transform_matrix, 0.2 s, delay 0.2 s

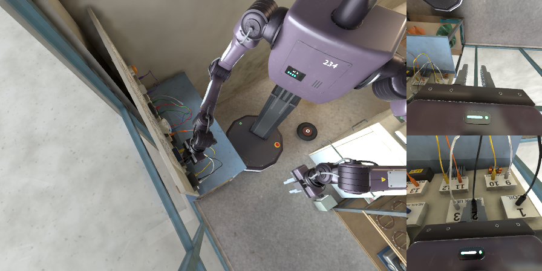R 546 -240 214, 42 -21 -88, 44 90 -1, 11. L 405 199 284, 26 -14 -96, 48 88 0, 30. Base. Camera 632 -44 1125, -24 -21 -95, -56 83 -4
right matrix: -0.794 0.438 0.421 0.546 0.384 0.899 -0.210 -0.240 -0.470 -0.005 -0.882 0.214; gripper: 0.011
left matrix: -0.839 0.479 0.258 0.405 0.458 0.878 -0.143 0.199 -0.295 -0.002 -0.956 0.284; gripper: 0.030
base: 0.000 0.000 0.000

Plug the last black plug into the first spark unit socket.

right matrix: -0.812 0.438 0.385 0.554 0.394 0.899 -0.192 -0.244 -0.430 -0.004 -0.903 0.216; gripper: 0.000
left matrix: -0.839 0.479 0.257 0.406 0.458 0.878 -0.141 0.199 -0.292 0.000 -0.956 0.284
